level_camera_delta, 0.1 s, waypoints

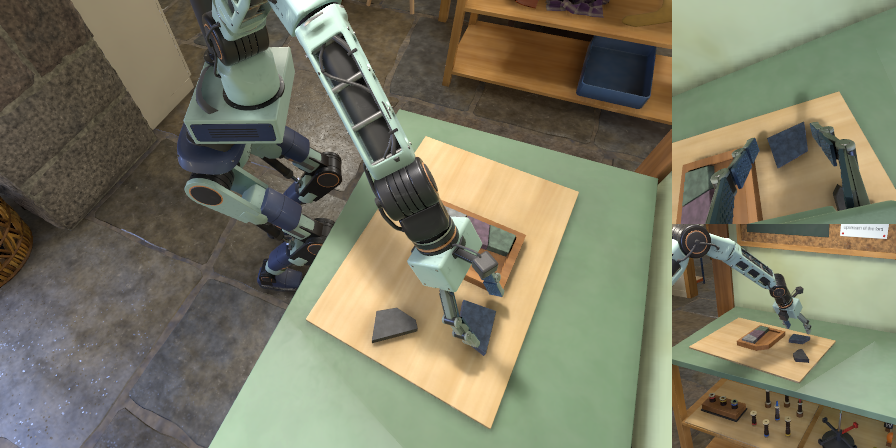R 194 655 228, 47 82 -32, -56 0 -83, 89. Base. Camera 731, -6 85 53, 100 7 0

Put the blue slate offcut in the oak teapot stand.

R500502499499500499500 B501500500
